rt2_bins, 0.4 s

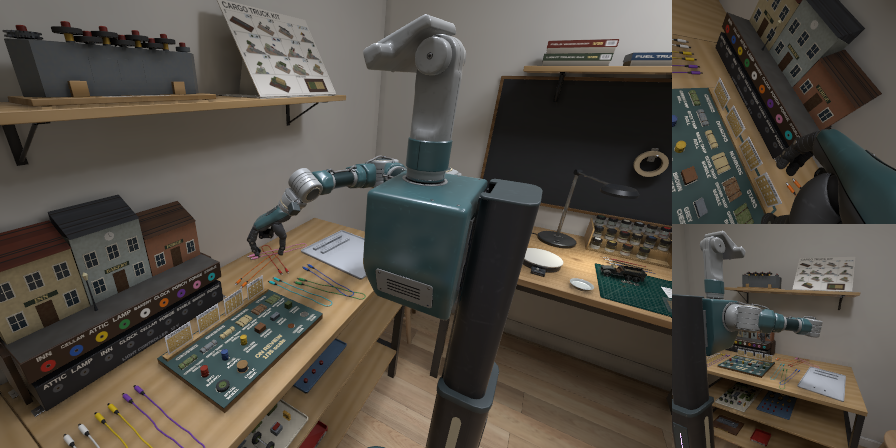R 480 -30 224, 2 -1 -100, 85 52 1, 50, tips 15 15 125, 23 79 126, 6 79 125, -10 40 66, -21 39 59. Base. Camera -114 581 680, 48 -78 -40, -85 -53 2

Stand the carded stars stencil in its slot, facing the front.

0 117 130 140 128 130 150 122 128 128 128 128 128 128 128 128 128 128 128 128 128 128 128 128 128 128
